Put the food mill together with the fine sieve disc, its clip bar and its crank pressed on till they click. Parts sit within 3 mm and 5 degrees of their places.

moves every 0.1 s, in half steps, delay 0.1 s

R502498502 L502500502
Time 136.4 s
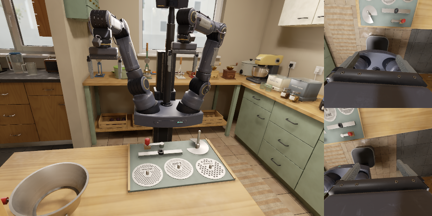C523 R441546442500600500401500488110e441493520 L527538460500600500401500488110e578490518

B502496501
B506487504
B513474507
B519462510
L492500496 B524453513
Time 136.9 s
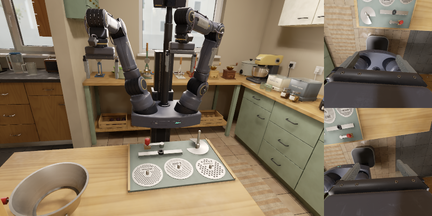C523 R436545437500600500401500487110e437493516 L522538457500600500401500486110e573490516

B528447515
B529444516
B528444515
B525450514
L504498506 B522457512
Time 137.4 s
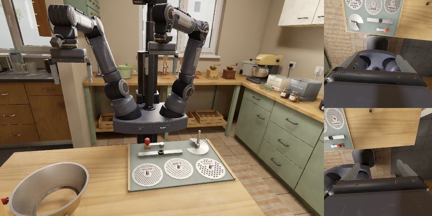C523 R415546414500600500402500481110e413493494 L499538438500600500402500481110e549490501

B517468509
B510480505
hold
hold
hold
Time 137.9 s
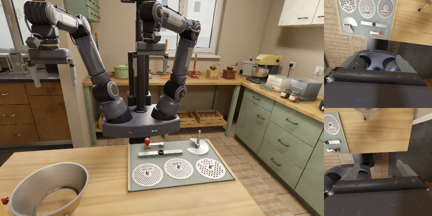C523 R407546405500600500402500479110e400493483 L491538431500600500402500479110e537490493

hold
hold
hold
hold
R514504502500500500497 L512498508
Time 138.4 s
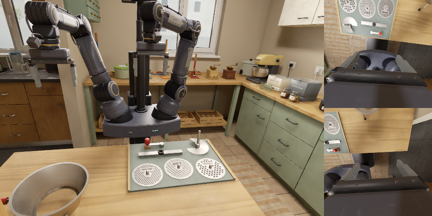C523 R407546405500600500402500479110e401493482 L491538431500600500402500479110e537490493

R528514499500500500490 L526500514
R554528495 L552500523
R576540491500500500480 L571498531
R592548490 L587498540
R600554490500502500491 L597498544
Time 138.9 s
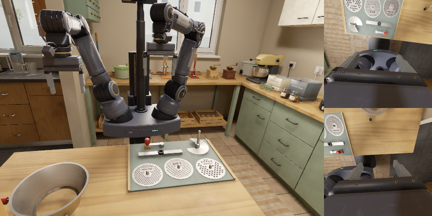C523 R420553403500600501402500479090e400494479 L502538436500600500402500479110e544491499

R600554490 L599498546
R602554488498500500491 L599498546
R602554488498500500500 L599500546
R602554488500500498491 L599500546
R600552488500502498500 L597498544
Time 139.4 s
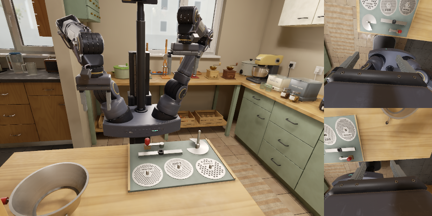C523 R449568399500600500402500480063e400497459 L531538448499600500402499479110e562499517

R600554488500502500491 L599498546e541534553
R600554488498500500500 L597498546e537536549
R600556488498500498491 L597500546e531536547
R600556488 L597500544e523534544
R598554488500500498491 L597498544
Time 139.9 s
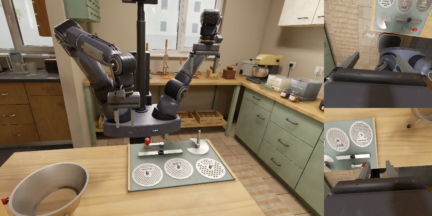C523 R472582396500600500402500481045e408502440 L554538458499600500402499479110e569506528

R598554488500500500500 L597498544e495518542
R598556488 L595498546e473504544
R598556488 L587498544e461492533
R594554488498502498500 L575498537e464488521
R596554488 L556498525e472488509
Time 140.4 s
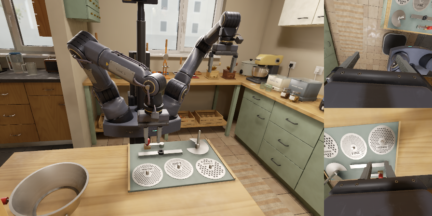C523 R499596392499600501402499481036e429512423 L579538469499600500402499479110e567510539

R596554486498500498497 L536498517e482490502
R588550488500500500497 L514498508
R576544489500500500497
R550528495
R526514496 L496498502
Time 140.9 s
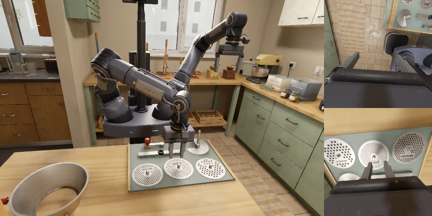C523 R522610389499600501402499482033e451525415 L586538472500600500402500479110e563509541

R508502498
hold
hold
R498498502
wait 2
R496498502 L496498502
R496496502 L494496502
R496496502
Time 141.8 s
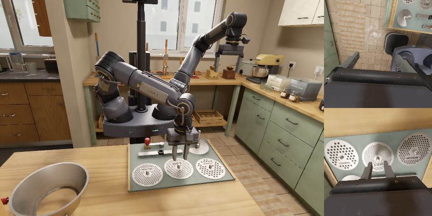C523 R524611389500600500402500482033e454528415 L586538472500600500402500479110e563509541

hold
hold
hold
R498510502
R498522504e500512492
R498536504e502520488
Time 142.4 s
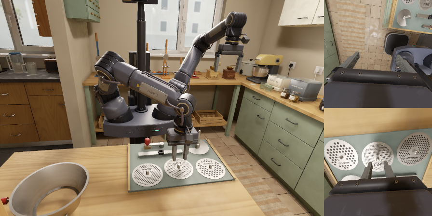C523 R524612389500600500402500482033e454528415 L585538472500600500402500479110e563509541

R500540502
R498538502
R498528502
hold
R498502500
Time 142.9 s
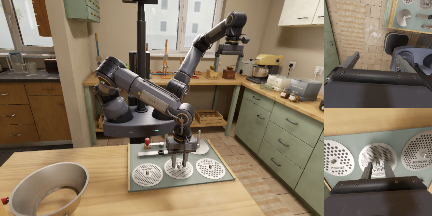C523 R524621389499600500402500482033e456532413 L585538472500600500402500479110e563509541

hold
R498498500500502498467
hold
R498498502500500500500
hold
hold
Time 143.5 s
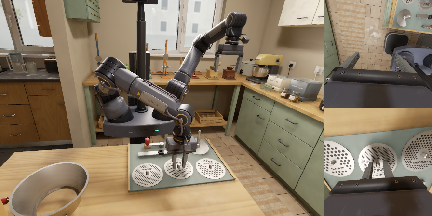C523 R524621389500600501402500482022e455532413 L585538472500600500402500479110e563509541

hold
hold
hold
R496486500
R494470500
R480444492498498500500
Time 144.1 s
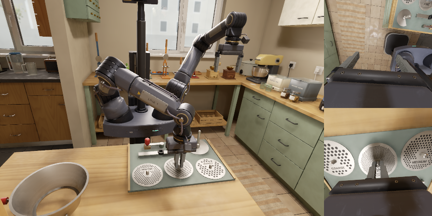C523 R524619389500600500402500482011e455532413 L585538472500600500402500479110e563509541

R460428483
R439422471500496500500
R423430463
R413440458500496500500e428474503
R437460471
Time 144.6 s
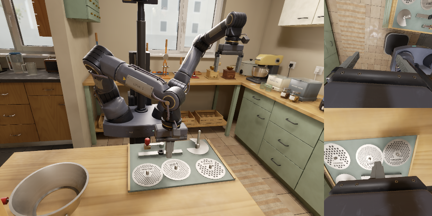C523 R510602382500600500402500480000e444523415 L585538472500600500402500479110e563509541

R470482487
hold
hold
R508502506500500500510
R520508512500500500523
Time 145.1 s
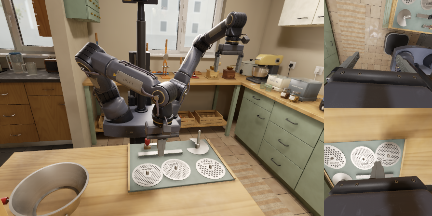C523 R505599379500600500402500479000e438521415 L585538472500600500402500479110e563509541

R544514523
R563520531500500500534
R565536531
R550548525
R528542515
